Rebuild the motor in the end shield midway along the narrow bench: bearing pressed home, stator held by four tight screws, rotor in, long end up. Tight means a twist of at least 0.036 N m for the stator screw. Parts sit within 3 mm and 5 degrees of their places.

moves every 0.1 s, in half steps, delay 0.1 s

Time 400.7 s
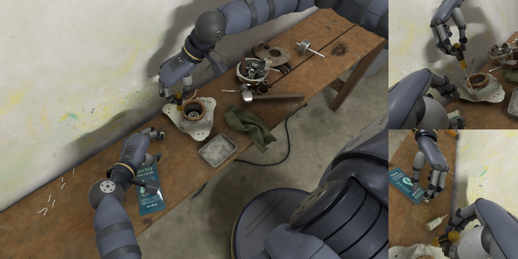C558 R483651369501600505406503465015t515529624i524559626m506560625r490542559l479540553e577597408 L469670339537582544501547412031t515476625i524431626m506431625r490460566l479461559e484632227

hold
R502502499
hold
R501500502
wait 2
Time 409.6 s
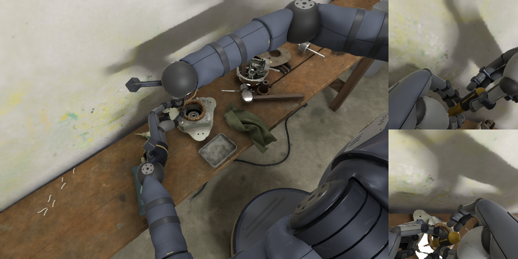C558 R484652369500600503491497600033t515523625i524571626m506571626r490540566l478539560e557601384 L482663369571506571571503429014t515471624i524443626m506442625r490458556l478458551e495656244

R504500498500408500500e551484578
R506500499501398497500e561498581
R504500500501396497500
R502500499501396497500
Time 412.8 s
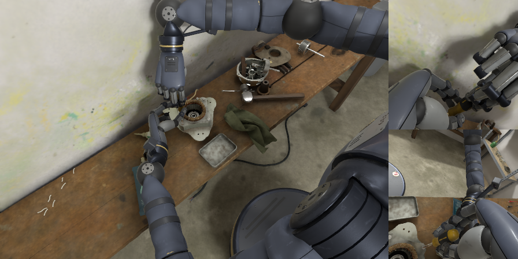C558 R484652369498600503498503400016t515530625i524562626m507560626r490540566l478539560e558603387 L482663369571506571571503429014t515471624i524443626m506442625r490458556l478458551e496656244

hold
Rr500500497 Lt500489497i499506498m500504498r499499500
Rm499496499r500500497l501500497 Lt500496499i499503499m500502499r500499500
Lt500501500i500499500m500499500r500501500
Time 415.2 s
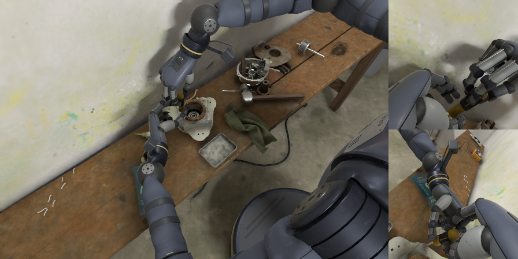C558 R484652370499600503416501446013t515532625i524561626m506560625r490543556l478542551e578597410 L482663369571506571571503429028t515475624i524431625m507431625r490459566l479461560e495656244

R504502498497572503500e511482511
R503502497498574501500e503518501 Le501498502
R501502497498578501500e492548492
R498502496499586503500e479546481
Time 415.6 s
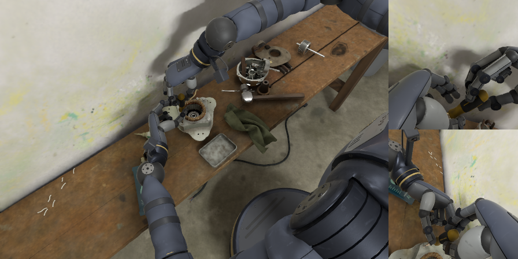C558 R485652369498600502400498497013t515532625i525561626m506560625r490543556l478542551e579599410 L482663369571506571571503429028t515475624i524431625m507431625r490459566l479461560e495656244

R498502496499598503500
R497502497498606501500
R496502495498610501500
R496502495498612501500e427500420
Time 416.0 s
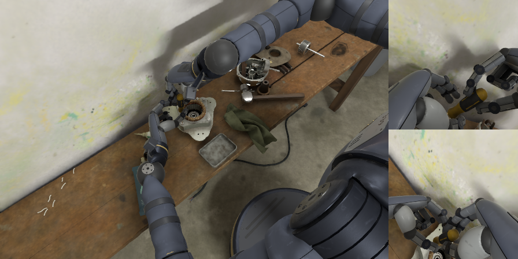C558 R484652369498600501425497566013t515532625i525561626m506560625r490543556l478542551e569603401 L482663369571506571571503429028t515475624i524431625m507431625r490459566l479461560e495656244

R497502497500612500500e430496413
R497502499500612500500e433498405
R498502496498614501500e436490397
R500502500497588499500e457480420
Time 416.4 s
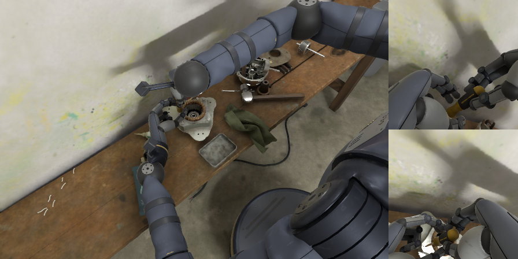C558 R483653368497600502498498600013t515532624i525561626m506560625r490543556l478542551e555602382 L482663369571506571571503429028t515475624i524431625m507431625r490459566l479461560e495656244

R502500504499544498500
R503500507e496490491
Rt503511497i498493498m500496498e497492499
Rt503509497i498494498
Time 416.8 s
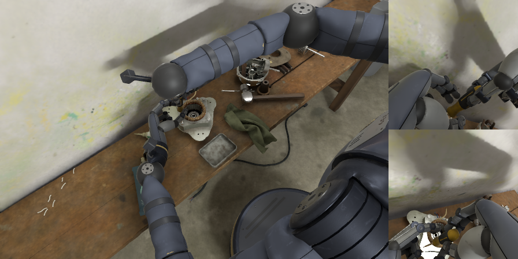C558 R484652369498600502517498598013t515532624i525561626m506560625r490543556l478542551e553599377 L483663369571506571571503429028t515475624i524431625m507431625r490459566l479461560e496656244

Rm500497498
Rm500497499
hold
Lt500495500i499504500m500505500
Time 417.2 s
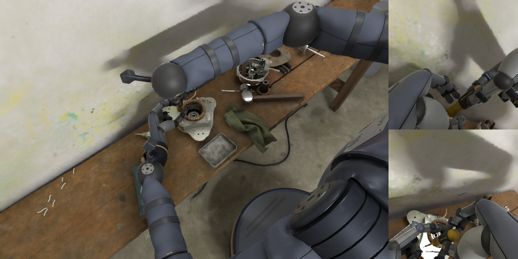C558 R484653369498600502517498598014t516532624i524561626m506560625r490543556l478542551e553599377 L482663369571506571571503429028t515475624i524431625m507431625r490459566l479461560e495656244

hold
Lt500495500i500504500m500505500
Lt500496500i500504500m500505500
Rt501510497i498493498 Lt500496500i500504500m500505500
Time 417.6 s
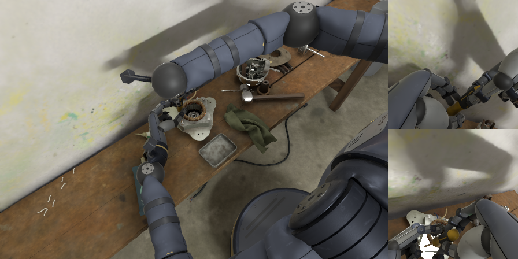C558 R484653369498600502517498598014t516532624i524561626m506560625r490543556l478542551e553599377 L482663369571506571571503429018t515470624i524436625m507437625r490459566l479461560e495656244

Lt500501500i500504500m500505500
Rt501511497 Li500504500m500501499
Rm500496498 Lt500498499i500499500m500502499
Lt501492498i500501499m499503498l500500499
Lt501488497i499503498m499506498r500500497l501500497
Lt501487496i499505498m499507497
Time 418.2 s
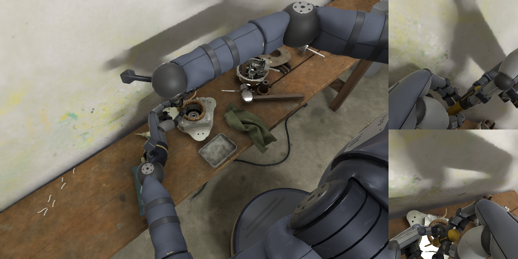C558 R484653369498600502517498598014t515532624i524561626m506560625r490543556l478542551e553599377 L482663369571506571571503429015t515469624i524439625m506439625r490459566l478461559e495656244

Lt501488497i499505499m500508497r500500497l501499497
Lr500500497l501499497
hold
Lr500500497l500500498
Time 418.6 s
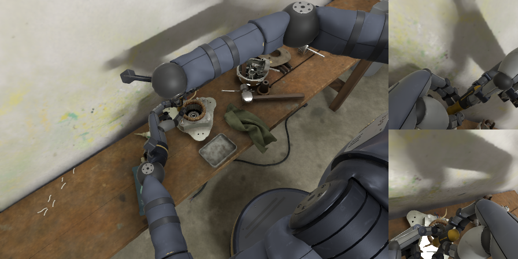C558 R484653369498600502517498598014t515532624i524561626m506560625r490543556l478542551e553599377 L482663369571506571571503429014t515469624i523439625m507440625r490460561l479460555e495656244

Rt501507499i500496499m500498500 Lr500500497l500500498
Rt500501500i500499500m500499500
Rt500499500i500501500m500501500 Lm499507497r500499497l500499498
Rt500498500i499503500m500503500
Rt500497500i499504500m500504500
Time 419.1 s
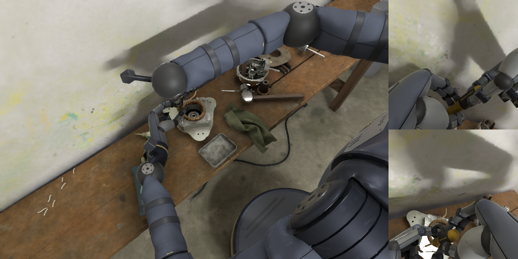C558 R484652369498600502517498598016t515530625i524563626m506561625r490543556l478542551e553599377 L482663369571506571571503429014t515469624i523440625m506440625r490459557l479460552e495656244

Rt500494500i500507500m500508500r500499501l500499501
Rt500494500i500507500m500508500r500500503l500500503 Lr499499499l500499499
Rr500499504l500499504
Rr500497504
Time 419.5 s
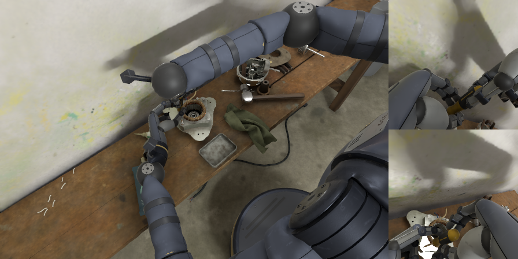C558 R484653369498600502517498599030t515524625i524570626m506569625r490543558l478541553e553599377 L482663369571506571571503429014t515469624i523440625m506440625r490458556l478459551e495656244

Rr500498505l501497504
Rr500500504l501498503
Rr500501504l501499503
Rr500500502
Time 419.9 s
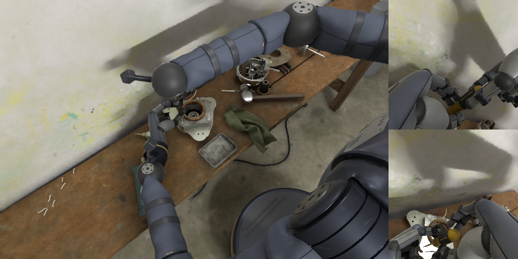C558 R484653369498600502517498598033t515523625i523571626m506570625r490541564l478539558e553599377 L482663369571506571571503429014t515469624i523440625m506440625r490458556l478458551e495656244

Rr500500502l500500502
R503498501500484500500r500499501
R502498499502442499500
R502500499501406497500
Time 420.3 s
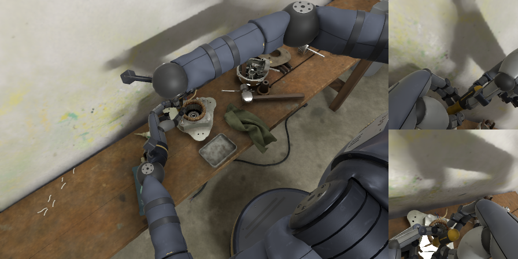C558 R484652369498600502507498600033t515523625i523571626m506570625r490540566l478539560e555599382 L482663369571506571571503429014t515469624i523440625m506440625r490458556l478458551e495656244

R504500498501390497500e556502589 Lt500488497r500499500
R506498498501388497500e566522589
R506500498501388497500
R504502500501390497500
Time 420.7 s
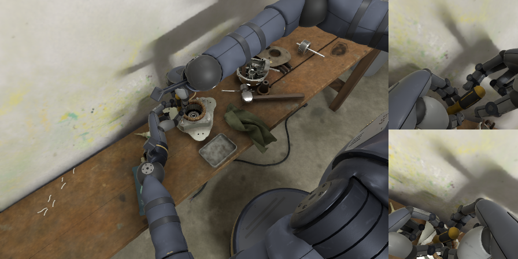C558 R484653368499600503433497574033t515523625i523571626m506570625r490540566l478539560e568601400 L482663369571506571571503429014t515469624i523439625m506440625r490457556l478458551e496656244

R502498504500392500500
R502498506499396498500
R501498506499406498500
R498498505500416500500e522502517
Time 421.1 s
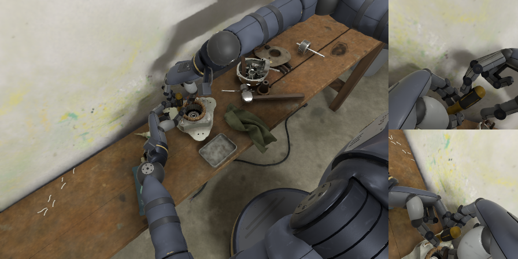C558 R485653369499600503400499506033t515523625i523571626m506570625r490540566l478539560e579601410 L482663369571506571571503429014t515469624i523439625m506440625r490457556l478458551e495656244

R497498503500422500500
R497500503499422498500
R497500503499420498500
R497500503499418498500e469520474
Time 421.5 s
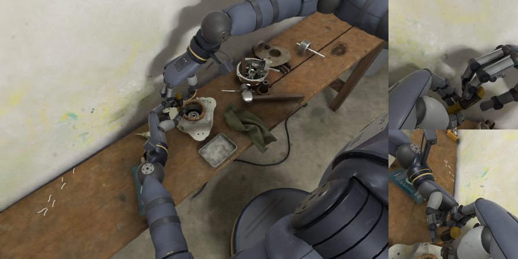C558 R485652370499600503414500449033t515523625i523571626m506571625r490540566l478539560e579604409 L482663369571506571571503429014t515469624i523439625m506440625r490457556l478458551e496656245

R496500502502414499500
R496498500502412499500
R497500499501416497500e433486435
R498502501501420497500
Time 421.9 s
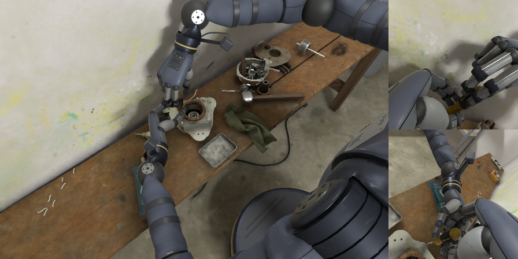C558 R484652370498600502460501408033t515523625i523571626m506571625r490540566l478539560e567605399 L482663369571506571571503429014t515469624i523439625m506440625r490457556l478458551e495656244

R496498502502432499500
R498500494502460499500
R499500494
R501500497
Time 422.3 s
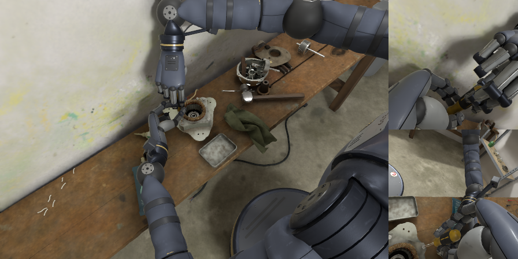C558 R484652369498600502499502400033t515523625i523571626m506571625r490540566l478539560e558603387 L482663369571506571571503429014t515469624i523439625m506440625r490457556l478458551e495656244

hold
hold
R500500500
hold
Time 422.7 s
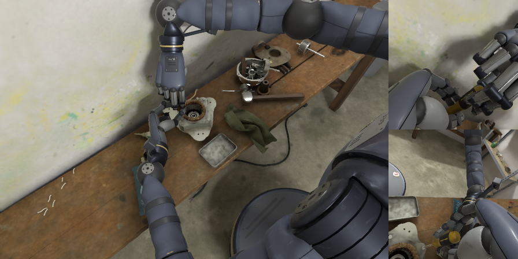C558 R484652369498600503499503400033t515523625i523571626m506571625r490540566l478539560e558603387 L482663369571506571571503429014t515469624i523439625m506440625r490457556l478458551e496656244

Rt500503499i500497499m500499499
R499500503t501507499i500495499m500497499r500500499l501500499
R496500502t500502500i500498500m500499500r499500500l501500500
Rt500504500i500498500m500498500r500500499l500500499
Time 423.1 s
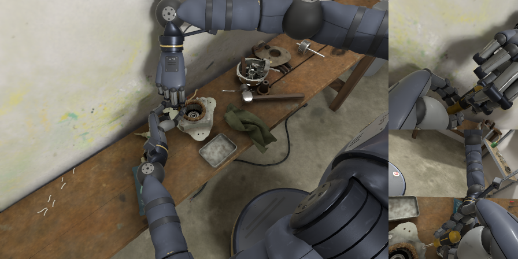C558 R484652370498600503498503400026t515527624i523568625m506569625r490540565l479539559e558602386 L482663369571506571571503429014t515469624i523439625m506440625r490457556l478458551e496656244

Rt500498500i500501500m500500501r500500501l500500501 Lt499489496
R501498502t500498500l500501500
Rl501500500
hold
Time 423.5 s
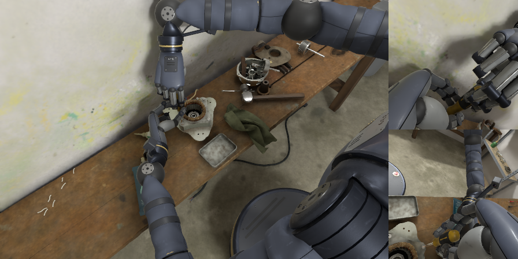C558 R483652370498600503498503400027t515526624i523568625m506569626r490540566l479539560e558602386 L482663369571506571571503429014t514469624i523440625m506440625r490457556l478458551e496656244

Rt500501500i500499500m500498499
Rt500504500i500496500m500494499
Rm500495500
Rt500504500i500495500m500496500
Rt500504500i500495500m500496500
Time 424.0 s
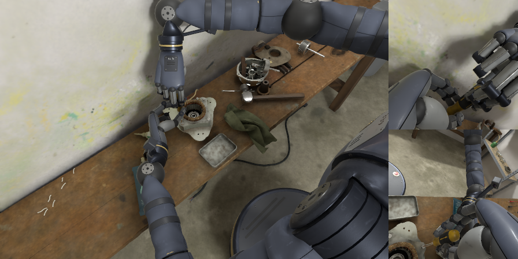C558 R483652370498600503498503400020t515529624i523565625m506564625r490540566l479539559e558602386 L482663369571506571571503429014t514469624i523440625m506440625r490457556l478458551e495656244

Ri500495500m500495500
Rt500499500i500495500m501500500
Rt500503499i500499499m500499499
Rt501508498i499498499m500497498r500501498l500500498
Rt501510497r500500497l500500497
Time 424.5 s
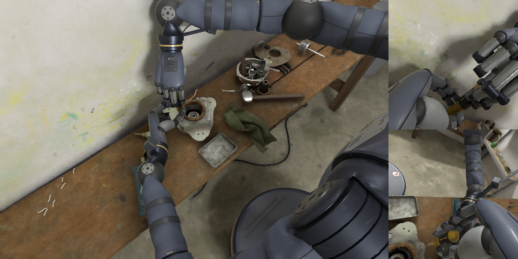C558 R483652370498600503498503400016t515531624i524562625m506562625r490540566l479539559e558602386 L482663369571506571571503429014t514469624i523440625m506440625r490457556l478458551e495656244

Rt500507498i499497499r500500497
R500500500i500496499m500496499r500500497l501500497 Lt500490498
Rr500500497 Lt500495499i500502499m500503499
Rr500500497l501501498 Lt500501500i500499500m500499500
Rr500500497l500500498 Lt500502500i500498500m500498500
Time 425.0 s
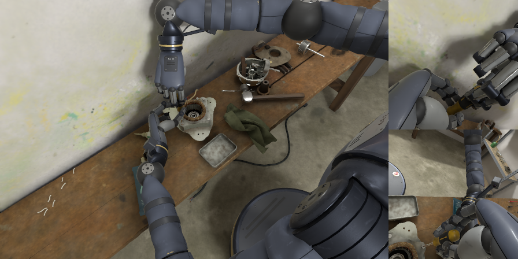C558 R483652370498600503498503400015t515531624i524562625m506562625r490540561l479539555e558602386 L482663369571506571571503429015t514469624i524439625m506439626r490457556l478458551e495656244

Lt500503500i500497500m500497500
Rr500501497l500501498 Lt500504500i500496500m500496500
Lt500504500i500494500m500493500r500502502l500501501
Lm500495500r500501504l501502505
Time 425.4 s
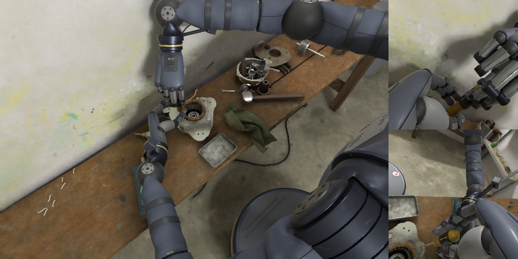C558 R483652370498600503498503400015t515531624i524561625m506562625r491541558l479540552e558602386 L482663369571506571571503429024t514474624i524434625m506434626r490458556l478459551e495656244

Rr499501499l500501499 Ll500501504
Lt501501500r500501506l500501503
Ll500500502
Rt501507499r500502499 Lr500501505
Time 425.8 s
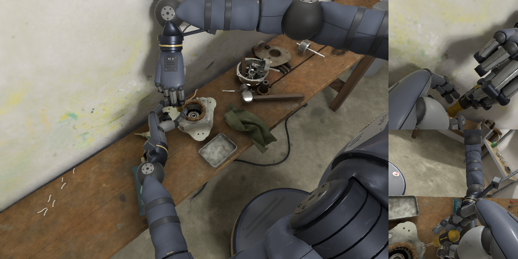C558 R483652370498600503498503400015t515531624i524561625m506562625r490542557l479541552e558602386 L482663369571506571571503429028t515475624i524432625m506431626r490460563l478460556e495656244

Lr500500502l501500502
R502500499 Lr500500502
R504500498e508494509 Ll500500502
R502502499498524501500 Ll500500502
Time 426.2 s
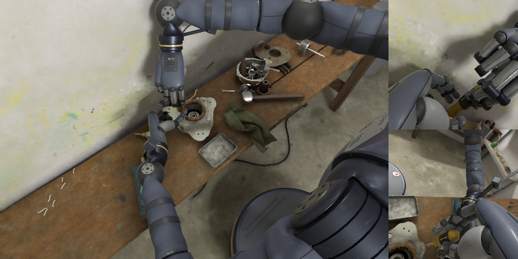C558 R484652369498600503498503400015t515531624i524561625m506562625r490543556l479541551e558602387 L482663369571506571571503429029t515475624i524432625m506431626r490460566l479460558e495656244

R501502502499558503500
R504502505499578503500t501508498i499496499m500496498
R506502504497588503500t501509497m500495498e571494580
R504502500497592503500t501510497i499495499e568470567
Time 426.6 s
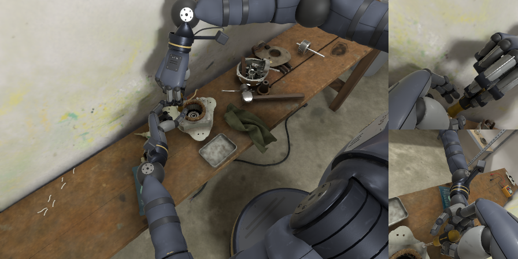C558 R484652370498600503449502414015t515532624i524561625m506561625r490543556l479541551e571602403 L483663369571506571571503429029t515475624i524432625m506431626r490460566l478460559e495656244

R504502498497586503500i499495498l500501499
R503502497497576503500e532452530
R504502498497570503500t502510497
R502504499496568502500e506460504
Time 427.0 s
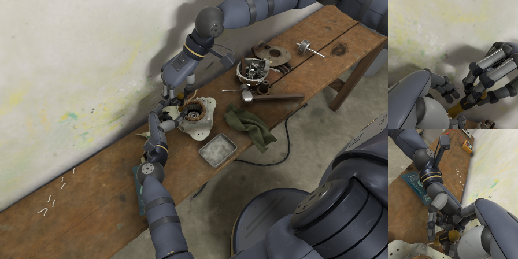C558 R485652370498600503410499456014t515532624i524561625m507561625r490543556l478542551e579592410 L482663369571506571571503429029t515475624i524432625m506431626r490460566l478460559e496656244

R501502497498568501500e500496500
R500502496498570501500e495532498
R498504496498580501500e484550487 Le497498499
R498502496498596501500
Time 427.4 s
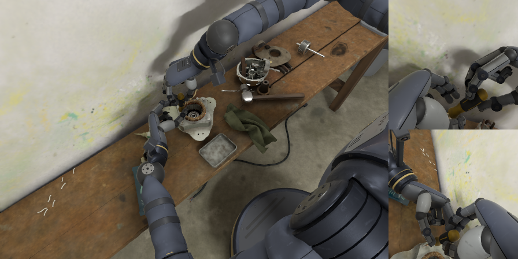C558 R485652369498600502400498508014t516532624i524561625m507561625r490543556l478542551e578596409 L483663369571506571570503429029t515475624i524432625m506431626r490460566l478460559e495656244

R498502496499606503500
R496502495499608503500e437524440
R497502497498608501500e434540428
R498502496498610501500e431526416
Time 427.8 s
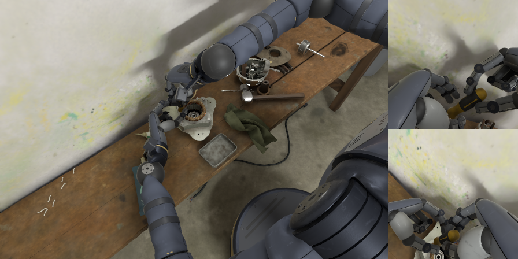C558 R484652369497600502434497575014t516532624i524561625m507561625r490543556l478542551e567601398 L482663369571506571571503429029t515475624i524432625m506431626r490460566l478460559e495656244

R499502498500610500500e433506409
R498502496500608500500
R499502498499580498500e457498425
R502502504499538498500
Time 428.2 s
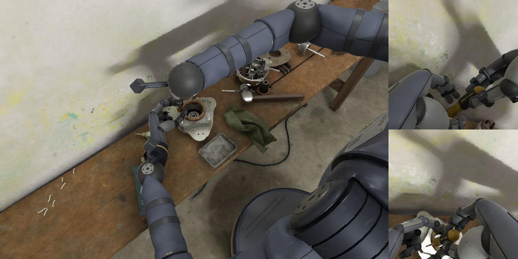C558 R483652368497600503500497600014t516532624i524561625m507561625r490543556l478542551e555602381 L482663369571506571571503429029t515475624i524432625m506431626r490460566l478460559e495656244

Re498488494
R504502505t501507499i499497500m499497499
Rt501508498i499496499m499496498
Rt501506498i499496499
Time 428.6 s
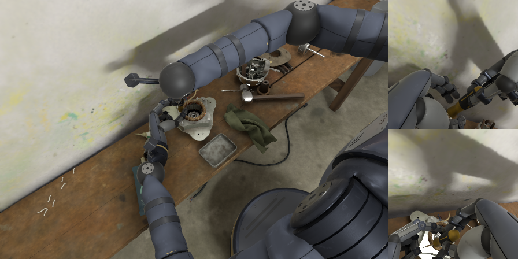C558 R484652369498600503505497600015t516532624i523562625m506562625r490543556l478542551e555601380 L482663369571506571571503429029t515475624i524432625m506431626r490460566l478460559e495656244

Rt501508498 L500500500
Rt501510497i499495498 Lt500495500i500504500m500506499
hold
Li500504500m500505500
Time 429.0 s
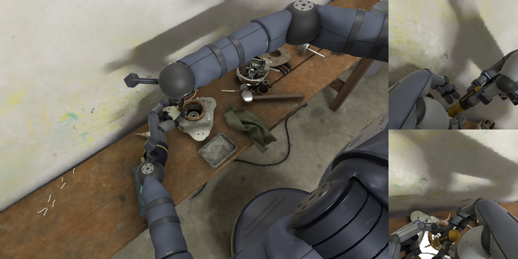C558 R484652369498600503505497600014t515532624i523561625m506561625r490543556l478542551e555601380 L483663369571506571571503429022t515472624i524434625m506436625r490460566l478460559e495656244

Rt501509498 Lt500496500i500504500m500504500
Rt501510498m500495499 Lt500496500i500504500m500504500
Lt500501500i500504500m500505500
Li500504500m500499500
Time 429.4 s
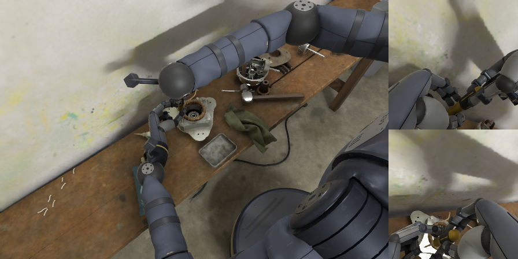C558 R484652369498600503505497600014t515532624i523561625m506561625r490543556l478542551e555601380 L482663369571506571571503429016t515471625i524439625m506439626r490460566l478460559e495656244

Rm500495498 Li500505500m500499500
Lt500496499i500501500m500502499
Lt500492499i499502499m500505499r500500499l501500499
Lt501488497i499504498m500507498r500500497l501500497
Lt501488497i499505498
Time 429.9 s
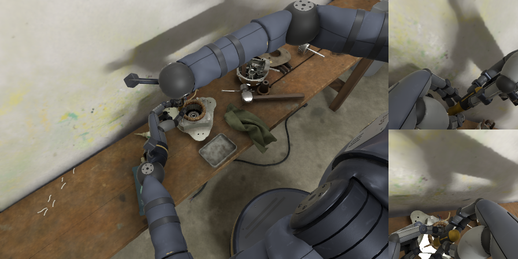C558 R484652369498600503505497600014t515532624i523561625m506561625r490543556l478542551e555601380 L482663369571506571571503429014t515470624i523440625m506440626r490460565l479460558e495656244

Lt501488497i499506498m499507497r500500497
Rt501506498i500497499m500497499 Lr500500497l500500498
Rt500501500i500499500m500499500 Ll500500498
Rt500499500i500501500m500501500 Lr500500497l500499498
Rt500498500i500503500m500503500
Rt500497500i500504500m500504500 Lr500499497l500499498
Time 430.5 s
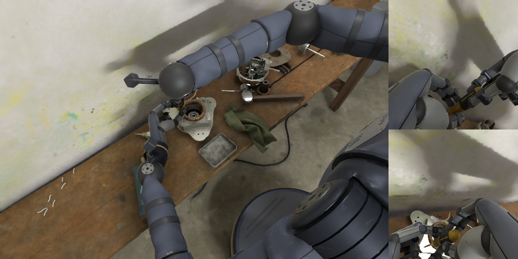C558 R484652369498600503505497600017t515531624i524562625m506562625r490543556l478542551e555601380 L482663369571506571571503429014t515469624i523440625m506440625r490460560l479460554e495656244

Rt500494500i500507500m500507500r500499501l500499501
Rt500493500m500507500r500500503
Ri500504500r500499504l501498505 Lr500499498l500499498
Rr500499503l500499503
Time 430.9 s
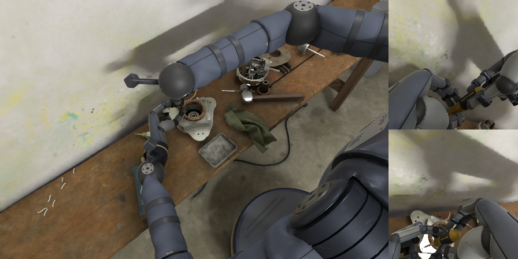C558 R484653369498600503505497600030t515524624i524569625m506570625r490543558l478541552e555601380 L482663369571506571571503429014t515469624i523440625m506440625r490459558l478459552e495656244

Rm501500500r500497504l501498506
Ri500501500r500498504 Li499505498r499499499
R500498500l501499504
R500498500500484500500r500500502
